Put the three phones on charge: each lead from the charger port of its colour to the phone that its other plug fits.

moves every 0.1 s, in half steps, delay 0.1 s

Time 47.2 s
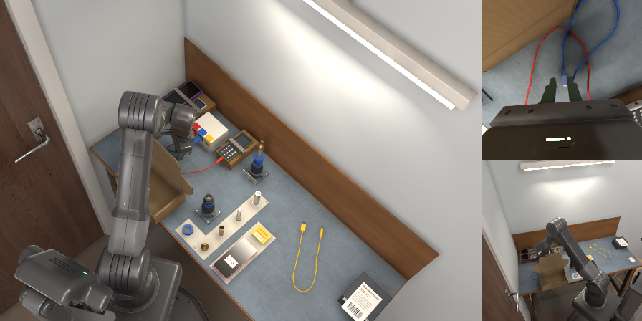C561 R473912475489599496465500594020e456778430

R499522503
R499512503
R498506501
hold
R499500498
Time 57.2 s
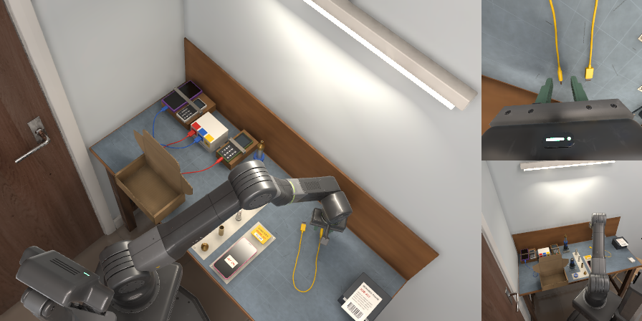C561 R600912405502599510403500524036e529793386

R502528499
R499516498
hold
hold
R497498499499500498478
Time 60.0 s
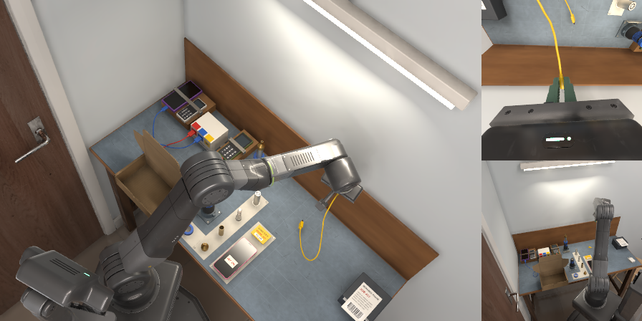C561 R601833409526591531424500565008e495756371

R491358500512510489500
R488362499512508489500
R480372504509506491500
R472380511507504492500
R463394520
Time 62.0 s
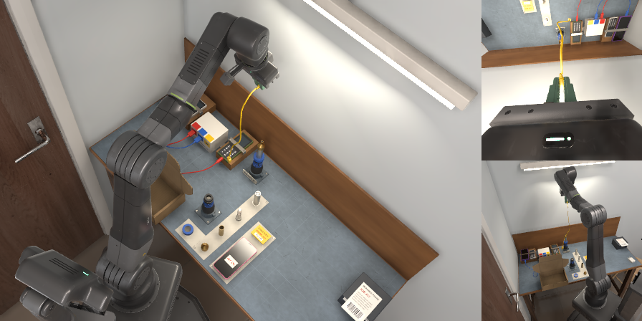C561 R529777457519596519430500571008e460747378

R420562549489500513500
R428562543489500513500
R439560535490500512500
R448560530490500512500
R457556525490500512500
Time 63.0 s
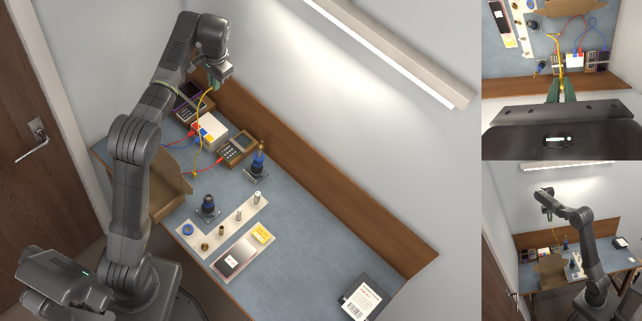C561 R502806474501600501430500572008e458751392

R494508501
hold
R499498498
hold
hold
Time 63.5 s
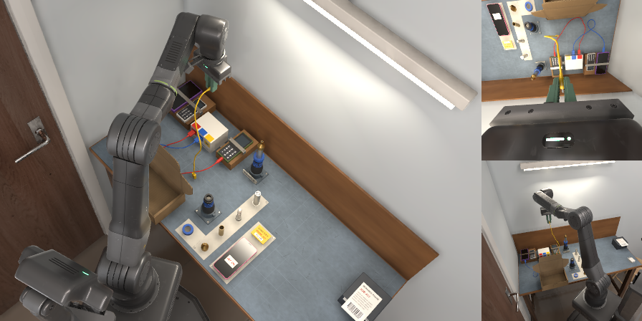C561 R501808475500600501430500572008e458751392

hold
R501498497
hold
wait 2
R482516509
R461536525502500499500
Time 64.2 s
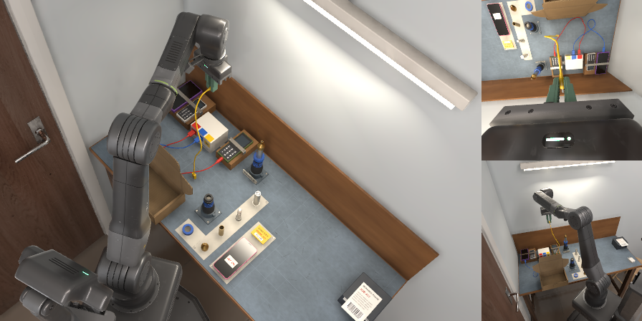C561 R501808475500600501430500572008e458751393

R440556541503500496500
R426570548504500495500
R418578555
R419578557505500497500
R421582556505500497500
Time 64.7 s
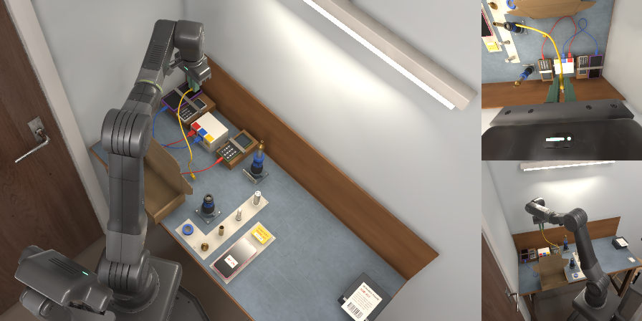C561 R483826488503600503430500572008e451755401

R423586552505500497500
R432594547505500497500
R441602543504500495500
R455608535
R468616526504500498500
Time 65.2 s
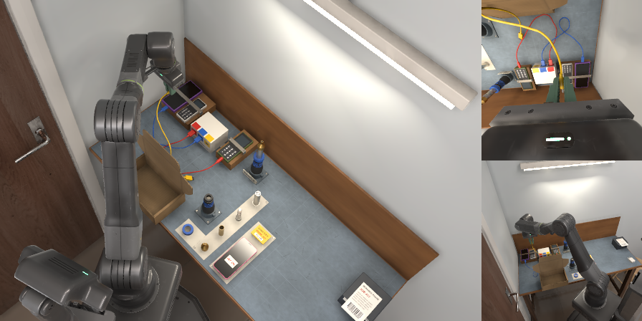C561 R465852502507600506430501572008e444763414

R488622516
R503624505
R511624499
R513620495
R510604497
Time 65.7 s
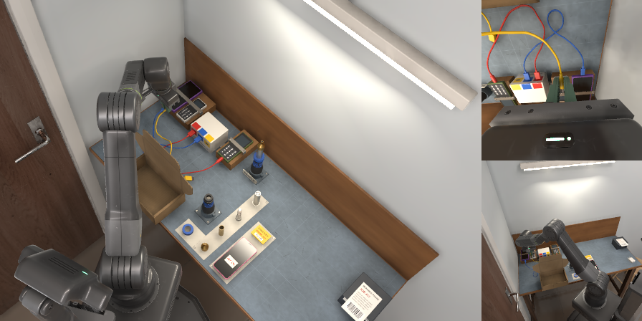C561 R463886505507599507430500572008e444775428

R508584498
R506560499
R505542502
R503520501
hold
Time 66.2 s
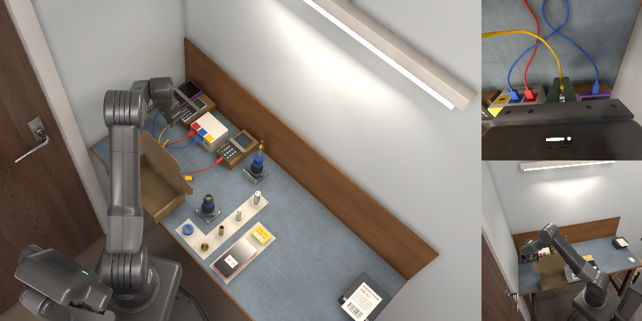C561 R465905505507599507430500572008e445783435

hold
R502498499
hold
hold
hold
R505498502
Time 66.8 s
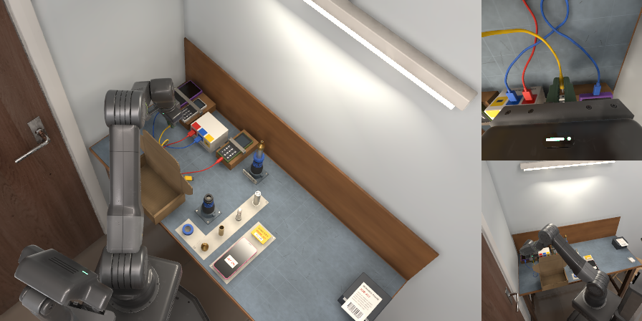C561 R465905506507599507430500572008e445783435

R511498508
R513498511
R512498510
R512498510
R512498510
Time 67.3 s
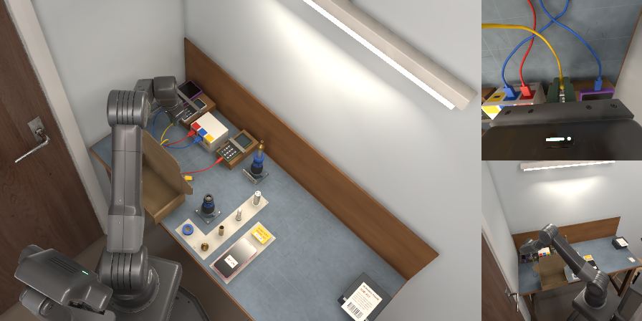C561 R468905508507599507430500572008e447785437

R508498507
hold
hold
R508498507
R513498511
R517498516
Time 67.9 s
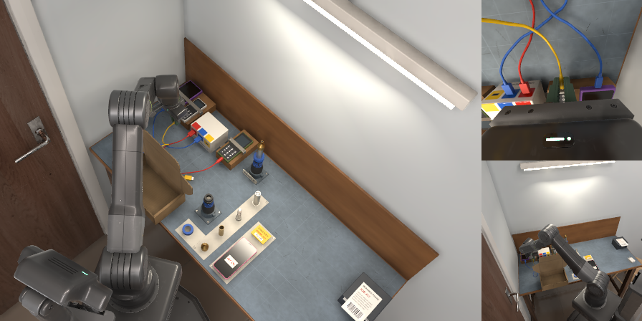C561 R469905509507600506430500572008e447787438

R518498517
R516498514
hold
hold
R517498516
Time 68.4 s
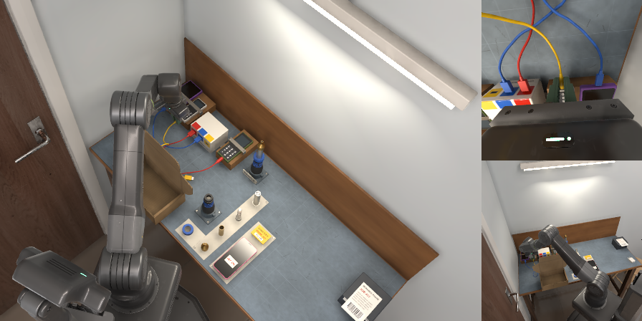C561 R470905510506600505430500572008e448788438

R518498517
hold
hold
hold
R508498507
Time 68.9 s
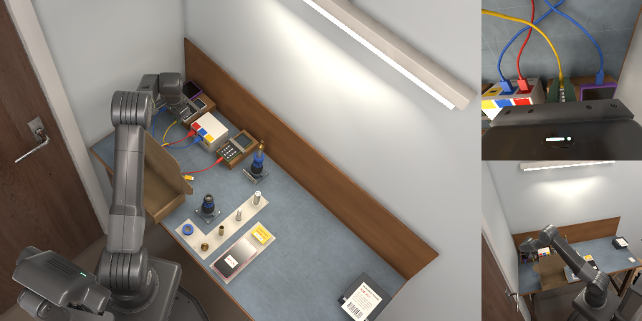C561 R471905511505600505430500572008e449788439

R502498499505498497513
R502498499
R502498499503500496500
hold
R503492496
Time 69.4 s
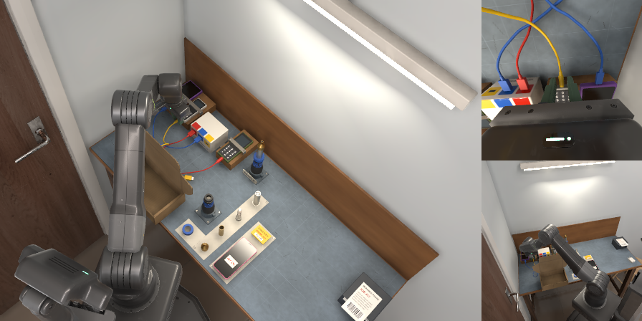C561 R471905511507600507430500572021e448787438

R502468495500504500500
R502440487497510504529
R509418461494520510500
R520410431490530515500
R536430402487536518500
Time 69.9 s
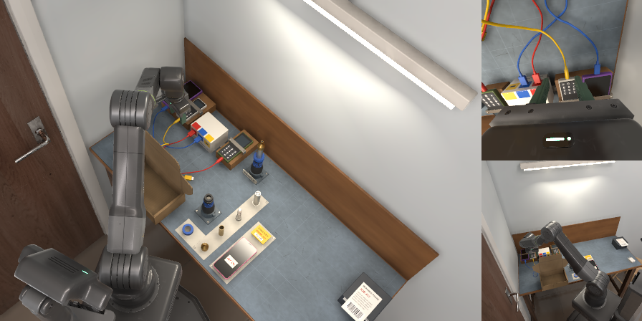C561 R473889503501600502441499581050e451776429

R550462385488538520500
R556486380488538520500
R553496379488536520500
R545508384492534520500
R534516394496530518500
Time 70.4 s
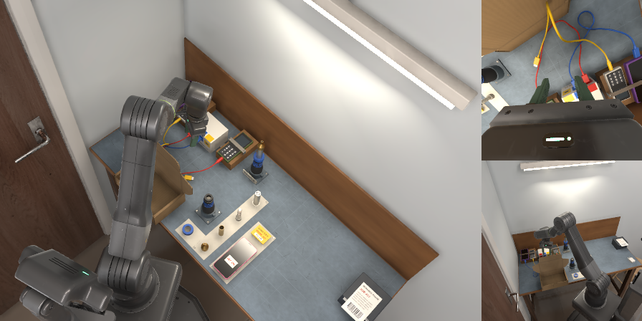C561 R486885472482598496472499596050e463764414

R520518419496522514500
R511514449496514509500
R503506476
R500500491
R498498496499500498500
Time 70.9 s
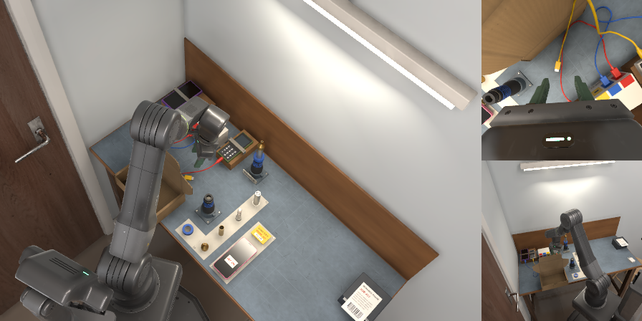C561 R489888459474597496484499599050e468763410

R499500498
hold
hold
hold
R488514490501510502473
R478534480500520504500
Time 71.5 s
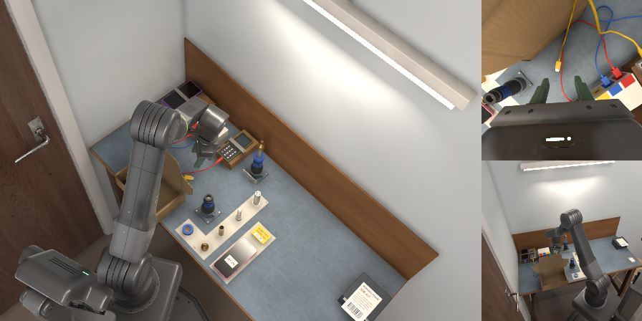C561 R488889459474597497487500599050e468763410

R466556470500532504500
R460572467501538506500
R467576472501532506500
R481570481500520504500
R490554490
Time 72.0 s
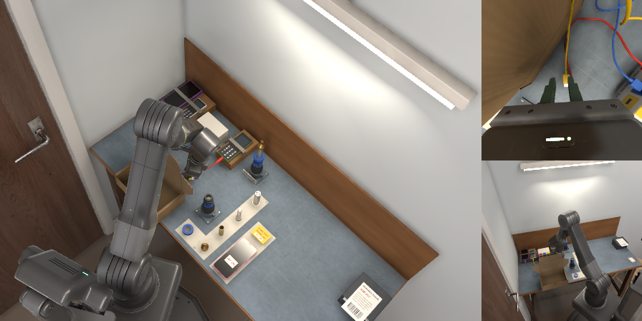C561 R481907452469595504514500599023e470769417

R495536496500502500500
R499520498
R499510503501500497500
R501502511501500493500
R502500517498500488500
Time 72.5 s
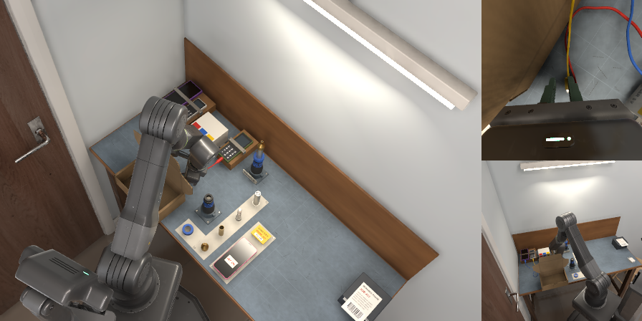C561 R480913453471596505515499599023e471772421

R502500517497500486500
R500502513498500488500
R501508506500500491500
R499512498502500495500
R498512496501500497500
